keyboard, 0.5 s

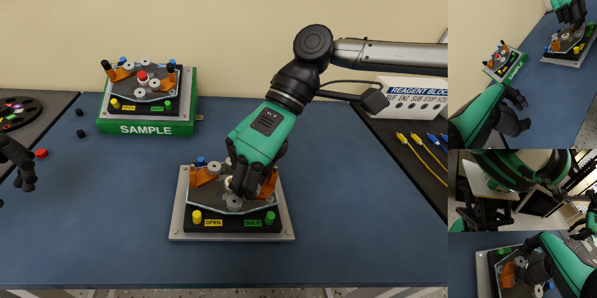R 68 299 231, -2 100 -2, -68 -3 -73, 18, tips 14 31 124, 24 63 125, 6 64 124, -10 43 56, -22 41 51. L -288 271 183, 0 100 0, -41 0 -91, 21, tips 15 -28 125, 24 -65 126, 6 -64 126, -10 -40 66, -22 -39 60. Base. Head -16 32. Camera 380, 4 68 73, 100 -6 0

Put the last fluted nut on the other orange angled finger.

R> r1 q11 z2 thumb -4 -26 9 index 2 14 5 middle 0 13 5
